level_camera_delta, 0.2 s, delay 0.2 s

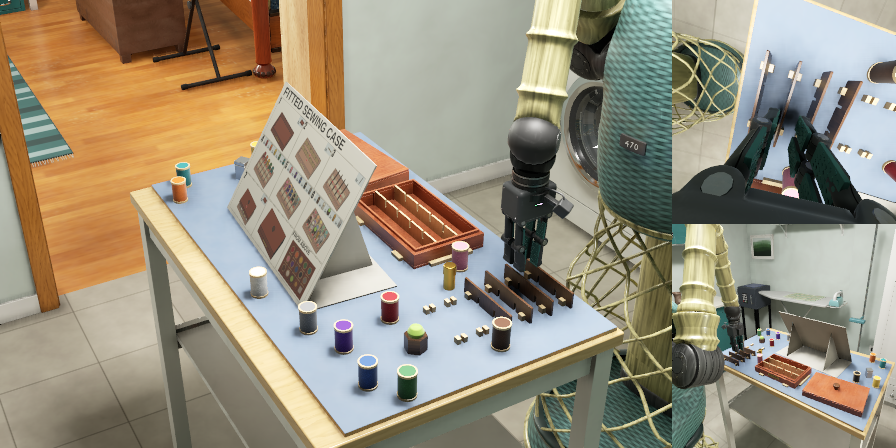R 312 940 1454, -1 100 0, -88 0 -47, 24. Base. Camera 1032, -1 51 86, 100 3 0

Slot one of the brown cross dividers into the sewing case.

R501527504500500500500 B500500500
